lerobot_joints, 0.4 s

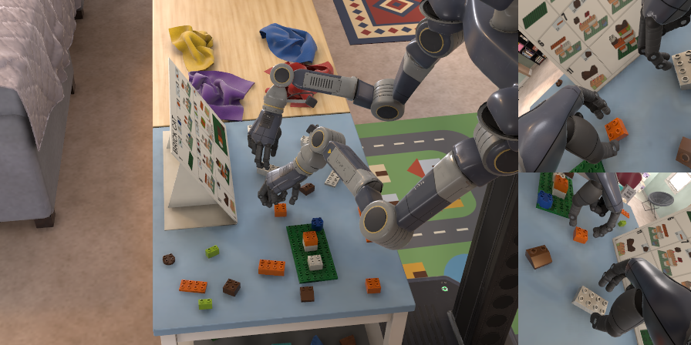R joints 47 28 -34 74 52 -85 -71, 497 -257 811, 1 0 -100, 53 85 1, 43, tips 15 18 124, 24 76 125, 7 75 125, -10 40 66, -21 39 59. L joints -6 46 -75 71 9 -75 73, 485 -92 805, -1 1 -100, -100 8 1, 43, tips 15 -18 124, 24 -76 125, 6 -76 125, -10 -40 66, -22 -39 60. Torso joints 603. Base. Camera 671 1282 2138, -7 -74 -66, -99 10 -1
{"right_j1.pos": 46.8, "right_j2.pos": 28.2, "right_j3.pos": -34.0, "right_j4.pos": 74.4, "right_j5.pos": 51.6, "right_j6.pos": -85.5, "right_j7.pos": -71.0, "right_grip.pos": 45, "right_thumb_x.pos": 14.6, "right_thumb_y.pos": 17.7, "right_thumb_z.pos": 124.0, "right_index_x.pos": 24.1, "right_index_y.pos": 75.9, "right_index_z.pos": 125.1, "right_middle_x.pos": 6.5, "right_middle_y.pos": 75.1, "right_middle_z.pos": 124.7, "right_ring_x.pos": -9.8, "right_ring_y.pos": 40.4, "right_ring_z.pos": 66.1, "right_little_x.pos": -21.0, "right_little_y.pos": 39.3, "right_little_z.pos": 59.4, "left_j1.pos": -5.9, "left_j2.pos": 46.0, "left_j3.pos": -75.1, "left_j4.pos": 71.2, "left_j5.pos": 8.8, "left_j6.pos": -75.4, "left_j7.pos": 72.8, "left_grip.pos": 45, "left_thumb_x.pos": 15.2, "left_thumb_y.pos": -17.7, "left_thumb_z.pos": 124.4, "left_index_x.pos": 23.5, "left_index_y.pos": -75.6, "left_index_z.pos": 125.3, "left_middle_x.pos": 6.5, "left_middle_y.pos": -76.1, "left_middle_z.pos": 125.3, "left_ring_x.pos": -9.8, "left_ring_y.pos": -40.5, "left_ring_z.pos": 65.6, "left_little_x.pos": -21.6, "left_little_y.pos": -38.8, "left_little_z.pos": 59.5, "t1.pos": 602.8, "forward.pos": 0.0, "left.pos": 0.0, "turn_left.pos": 0.0}

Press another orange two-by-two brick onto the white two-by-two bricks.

{"right_j1.pos": 46.8, "right_j2.pos": 28.1, "right_j3.pos": -34.0, "right_j4.pos": 74.4, "right_j5.pos": 51.6, "right_j6.pos": -85.5, "right_j7.pos": -71.0, "right_grip.pos": 45, "right_thumb_x.pos": 14.6, "right_thumb_y.pos": 17.9, "right_thumb_z.pos": 124.0, "right_index_x.pos": 24.0, "right_index_y.pos": 76.0, "right_index_z.pos": 125.1, "right_middle_x.pos": 6.5, "right_middle_y.pos": 75.2, "right_middle_z.pos": 124.7, "right_ring_x.pos": -9.8, "right_ring_y.pos": 40.4, "right_ring_z.pos": 66.3, "right_little_x.pos": -21.6, "right_little_y.pos": 39.3, "right_little_z.pos": 59.7, "left_j1.pos": -6.1, "left_j2.pos": 43.9, "left_j3.pos": -75.6, "left_j4.pos": 67.9, "left_j5.pos": 6.7, "left_j6.pos": -71.1, "left_j7.pos": 74.0, "left_grip.pos": 45, "left_thumb_x.pos": 15.2, "left_thumb_y.pos": -17.7, "left_thumb_z.pos": 124.4, "left_index_x.pos": 23.5, "left_index_y.pos": -76.4, "left_index_z.pos": 125.2, "left_middle_x.pos": 6.5, "left_middle_y.pos": -76.2, "left_middle_z.pos": 125.3, "left_ring_x.pos": -9.8, "left_ring_y.pos": -40.5, "left_ring_z.pos": 65.8, "left_little_x.pos": -21.3, "left_little_y.pos": -38.6, "left_little_z.pos": 59.7, "t1.pos": 602.7, "forward.pos": 0.0, "left.pos": 0.0, "turn_left.pos": 0.0}
